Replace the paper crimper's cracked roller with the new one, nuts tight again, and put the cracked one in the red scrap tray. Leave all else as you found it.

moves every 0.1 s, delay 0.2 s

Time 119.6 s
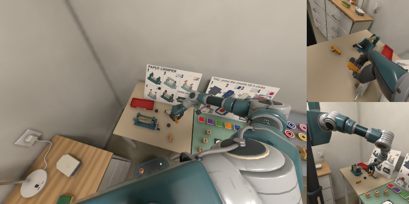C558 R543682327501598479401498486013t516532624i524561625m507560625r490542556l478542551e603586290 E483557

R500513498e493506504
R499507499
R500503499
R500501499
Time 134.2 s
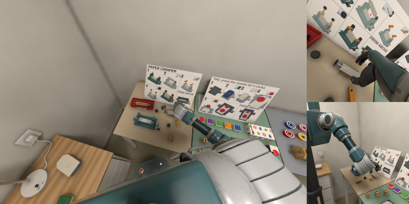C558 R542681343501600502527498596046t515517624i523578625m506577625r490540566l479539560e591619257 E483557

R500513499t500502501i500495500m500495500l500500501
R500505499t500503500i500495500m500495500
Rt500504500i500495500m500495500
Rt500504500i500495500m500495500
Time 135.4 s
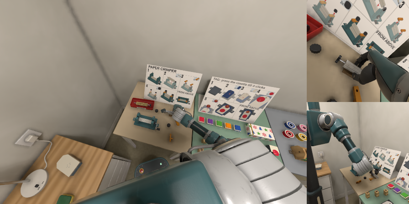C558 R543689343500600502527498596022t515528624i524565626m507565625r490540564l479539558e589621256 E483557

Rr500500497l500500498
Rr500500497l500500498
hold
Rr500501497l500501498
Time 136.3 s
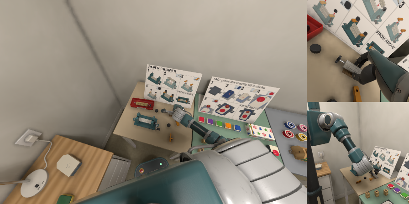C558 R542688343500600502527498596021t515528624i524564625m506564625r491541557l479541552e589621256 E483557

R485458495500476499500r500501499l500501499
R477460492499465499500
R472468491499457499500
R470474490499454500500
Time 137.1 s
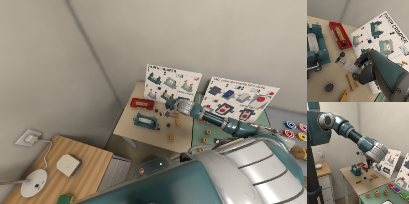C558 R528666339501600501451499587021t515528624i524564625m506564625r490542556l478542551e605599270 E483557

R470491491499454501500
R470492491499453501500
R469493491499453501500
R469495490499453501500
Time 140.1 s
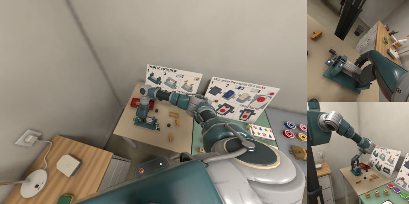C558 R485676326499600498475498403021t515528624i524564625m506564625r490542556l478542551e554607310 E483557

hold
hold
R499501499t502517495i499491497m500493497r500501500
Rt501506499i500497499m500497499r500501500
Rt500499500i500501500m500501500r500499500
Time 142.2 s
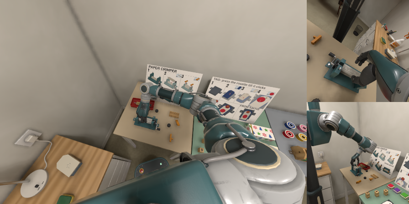C558 R487669325499600498472498404042t515519624i524575625m507575625r490541565l479539559e558606310 E483557

R555496500495529498500
R556501500494530497500
R556506500494531496500
R557510501495532495500
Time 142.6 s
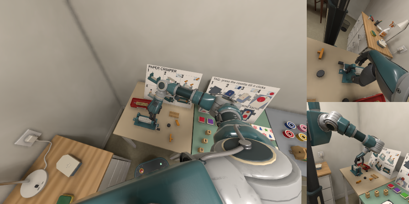C558 R507663326500600492439493421042t515518624i524575625m507575625r490541566l479539559e578601304 E483557

R558516501495532494500
R557520500495531494500
R551527500495527495500e523487479
R542530501497522495500
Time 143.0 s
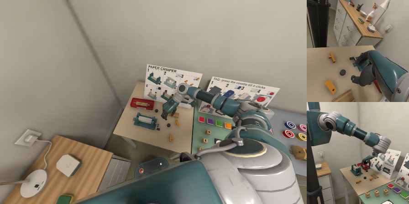C558 R530668326501599483410493456042t515518624i524575625m507575625r490541566l479539559e596595292 E483557

R527529500498514497500
R513523499499508498500
R503513499
hold
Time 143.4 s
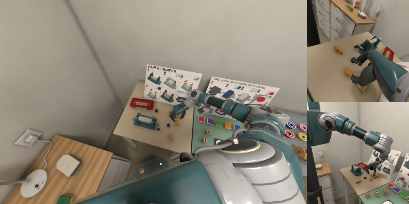C558 R545680327500598478402496482042t515518624i524575625m507575625r490541566l479539559e603592285 E483557

hold
hold
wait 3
R500509498500502500500t500501500i500498500m500499500
R501519498500504500500t500505500i499497500m500498500r500500499
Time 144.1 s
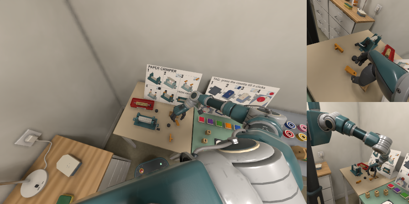C558 R545682327501598478401497484042t515518624i524575625m507575625r490541566l479539559e602593285 E483557

R501523497t500502500r500499500
R500519499t500505500i500495500m500495500
R499511499t500504500i500495500m500495500r500500501
R500504499t500504500i500495500m500495500
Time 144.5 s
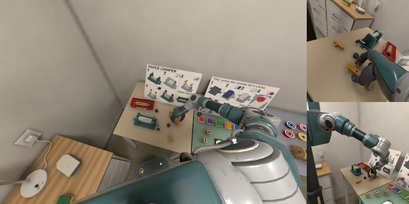C558 R546689327500597477401497487036t515521624i523572625m507573625r490540566l479539559e600597284 E483557

Rt500504500i500495500m500495500
Rt500504500i500495500m500495500
Rt500504500i500495500m500495500
Rt500505500i500495500m500495500
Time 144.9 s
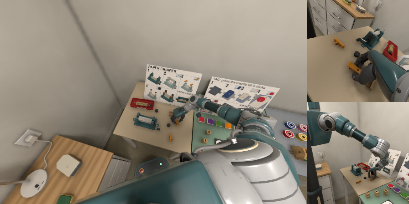C558 R546691327500597478401497487024t515527624i524565626m507566625r490540567l479539559e599599284 E483557

Rt499505500i500494500m500495500
Rt499505500i500494500m500495500
Rt500503499i500498499m500499499
Rt501510497i499496498m499496498r500500498l500500499
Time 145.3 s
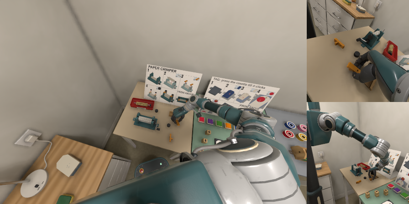C558 R546691327500597478401497487015t515530625i524560626m507561626r490540567l479539559e599598284 E483557

Rt502517494i498493497m499494497r500500497l501500497
Rt502518494i498491497m499492497r500500497
Rt502518494m500491496r500500497l501501497
Ri499490497r500500497
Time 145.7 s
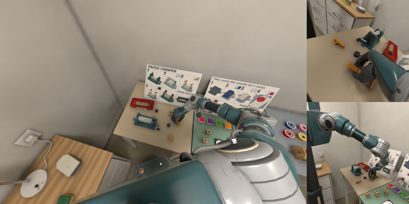C558 R546691327500597478401497487013t515532624i523560626m506560625r490540564l479539557e599598284 E483557

Rr500500497l500500498
R499497499r500500497l500500498
R499492499
R494481499501501500500r500501497l500501498
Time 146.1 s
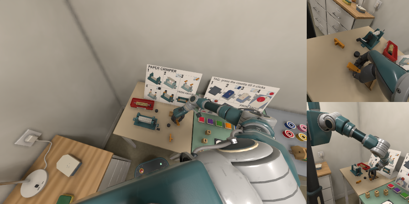C558 R546691327500597478401497487013t515532624i524560626m507560625r491540561l479540555e599598284 E483557

R487467500503502499500
R472457501505504499500
R455455502507507499500r499501499l500501499e509480505
R441460502508509499500
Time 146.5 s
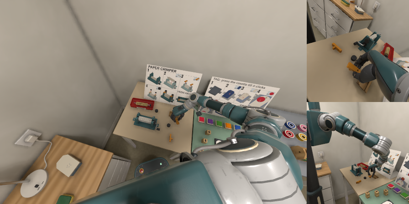C558 R543682327500598480401498489013t515532624i524560626m507560625r491541558l479541552e602595284 E483557

R434467503509509498500
R431473503510510499500r500501499
R429478504511511499500
R429483503511511500500
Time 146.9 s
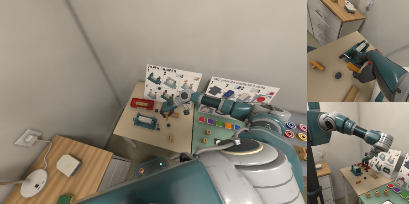C558 R520667329502600492400502500013t515532624i524560626m507560625r490542557l478541551e603590287 E483557

R427487504511511500500
R429494504511511501500
R431501504511510501500
R445510502509508501500
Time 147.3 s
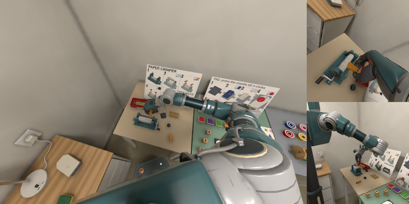C558 R491661332502600506401501516013t515532624i524560626m507560625r490542556l478541551e591600294 E483557

R464517501507506500500
R483517500
R495510499
hold
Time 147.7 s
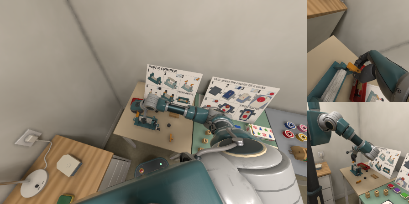C558 R472665334503599517403498526013t515532624i524560626m507560625r490542556l478541551e574613295 E483557

hold
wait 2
R499500499
hold
hold
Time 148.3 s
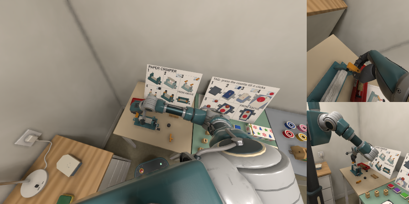C558 R472666334503598517403498526013t515532624i524560626m507560625r490542556l478541551e572614295 E483557

hold
R499503499500502500500
R498507499500503501500t503517494i498490496r500501499
R498509498
R499507499501501500500
R499504499
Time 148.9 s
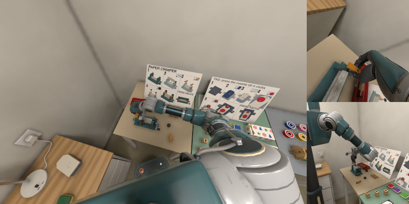C558 R471668334502599517404497528013t516532624i524559625m507560625r490543556l478541551e571615294 E483557

hold
hold
R500500499
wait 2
R499505498
R499510498
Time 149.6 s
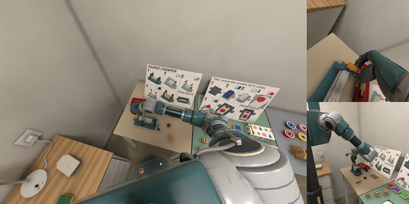C558 R471670334502598518404497529013t516532624i524559625m507560625r490543556l478541551e571616293 E483557

R499510498
R500505499
hold
hold
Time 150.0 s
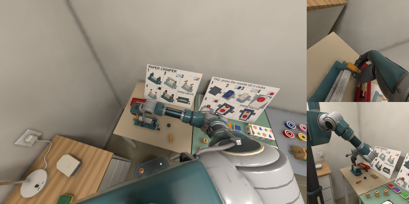C558 R471673334503598517404497529013t516532624i524559625m507560625r490543556l478541551e570617292 E483557

R499500499t502513496i498493498m499494498
Rt501504499i499497499m500498499
Rt500499500i500501500m500501500
Rt500499500
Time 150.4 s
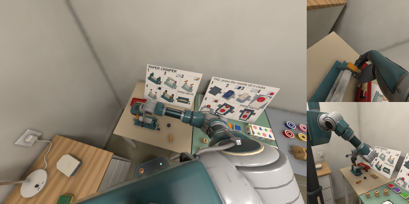C558 R471673334502598517404497529013t516532624i524559625m507560625r490543556l478541551e570617292 E483557

Rt500499500i500502500m500502500
Rt500498500i500502500m500502500
Rt500495500i500506500m500505500r500499501l500499501
Rt500496500m500505500r500499502l500499504
Rt500499500r500498506l500499503
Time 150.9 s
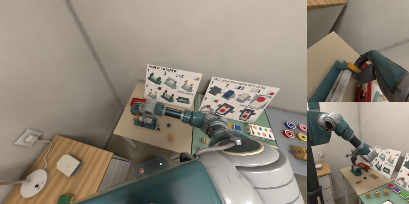C558 R471673334503598517404497529018t516529624i524562626m507562625r490543556l478541551e570617292 E483557

Rr500499504l501499506
R500498498t500498500i500502500m500503500
R500489498t499494500i500506500m500506500r500498503l501499504
R500479499t499498500i500502500m500502500r500498503
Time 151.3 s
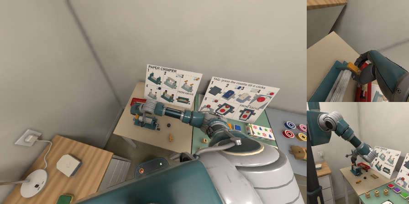C558 R471673334503598517404497529026t516526624i524567626m507567625r490541561l478540556e570617292 E483557

R499473500t500494500i500506500m500506500r500499503l500500501
R499474499t500495500i500505500
R499478499
R499484499r500501501
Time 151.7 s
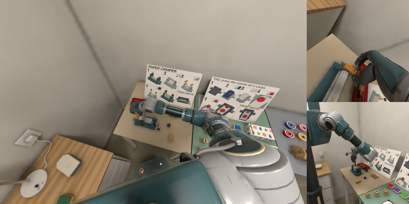C558 R471667334502598518404497529035t515522624i524572626m507572625r490539564l479539560e571616293 E483557

R499491498
hold
R500498499
hold
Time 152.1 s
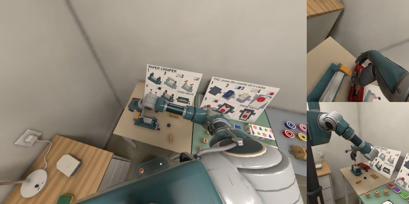C558 R471660334502598518404497529043t515518624i524576626m507576625r490540565l479539560e572614295 E483557

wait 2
Rt500499500i500502500
Rt500493501i498509501m499491497
Rt500482501i495519501m498477480
Rt500476499i494524498m499471462
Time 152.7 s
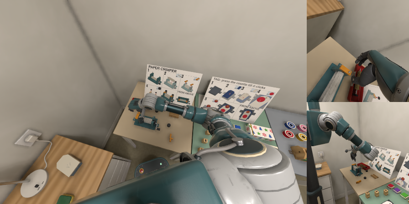C558 R471659334503598517404497529044t515517624i524577626m507576625r490540566l479539560e572614295 E483557

Rt500479498i493518497m501480459
Rt500487498m501492476
Ri498503499m501497491
Rm500500495
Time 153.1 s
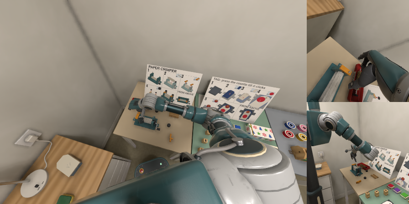C558 R471659334503598518404497529066t515493624i517602625m506545587r490540566l479539560e572614295 E483557

hold
R504499495499495498500t500509501i500495501m500501497
R514498489497487495500i500490502
R528498481495477490500t500508501i500491501
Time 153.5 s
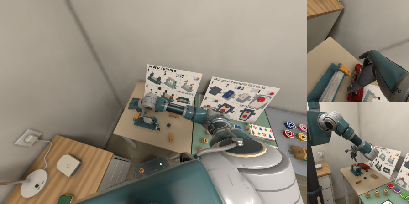C558 R471659334503598518404497529072t515488623i515605624m506543576r490540566l479539560e572614295 E483557

R541502473492468486500t500506500i500494500
R549506467489461484500t500505500i500495500
R551510465486458484500t500505501
R552512465484458485500t500511501i500490501m500500498r500500498l500500498
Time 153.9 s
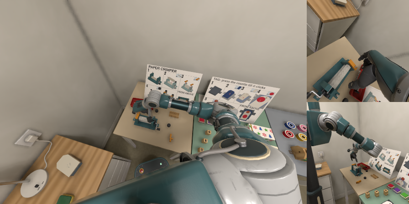C558 R481659327510599513401510500056t515498624i515594625m506544574r490540566l479539560e579606299 E483557

R552515465482458486500t500501500i500499500m500499500r500500501l501500500
R552518465480459487500m500500501l500500501
R552521465479459488500t500495499i500504499m500500501l500500501
R550526466478461489500i500502500
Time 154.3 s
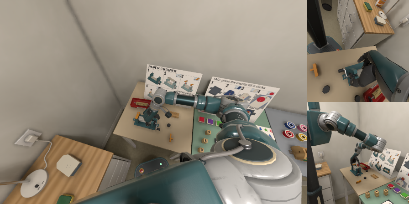C558 R503664313525597504421523444043t515507625i515587626m506544573r490540565l479539559e583598302 E483557

R547531467478463490500t500499500
R538533473482471492500
R524530482488481495500
R511521491494491497500
